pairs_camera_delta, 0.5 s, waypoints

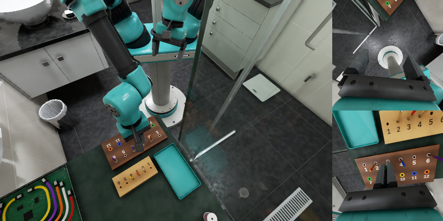R -97 104 586, 15 68 71, -85 46 -27, 4. L 5 -204 587, -16 74 66, -92 -35 18, 86. Camera 630, 0 -51 -86

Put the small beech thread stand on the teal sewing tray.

R: position x=-31 y=-33 z=-74 rotation rx=+0.0 ry=+1.3 rz=+3.0 grip=-4 | L: position x=-36 y=+80 z=-20 rotation rx=+2.2 ry=+9.4 rz=+5.6
